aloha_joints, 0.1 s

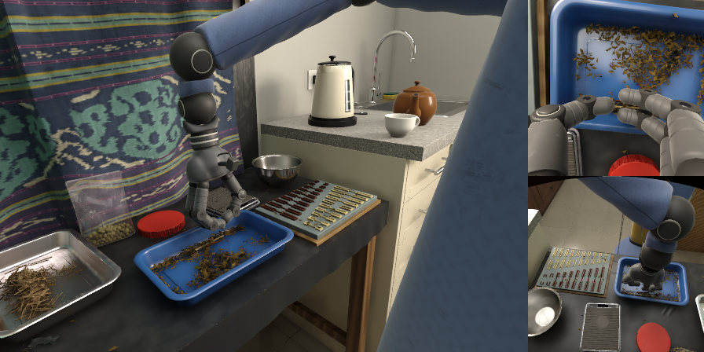R joints 106 7 -113 102 -69 20 77, 636 108 53, -16 -5 -99, -30 96 -1, 4, tips 0 -14 159, 15 13 161, -15 13 161. Torso joints 566. Base. Camera 48 311 385, 83 -44 -34, -48 -87 -4
[1.848, 0.119, -1.974, 1.786, -1.200, 0.347, 1.338, 0.03, 0.000, -0.014, 0.159, 0.015, 0.013, 0.161, -0.015, 0.013, 0.161, 0.566, 0.000, 0.000, 0.000]

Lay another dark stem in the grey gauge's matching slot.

[1.848, 0.104, -1.981, 1.771, -1.188, 0.365, 1.338, 0.03, 0.000, -0.013, 0.159, 0.015, 0.012, 0.161, -0.015, 0.012, 0.160, 0.567, 0.000, 0.000, 0.001]
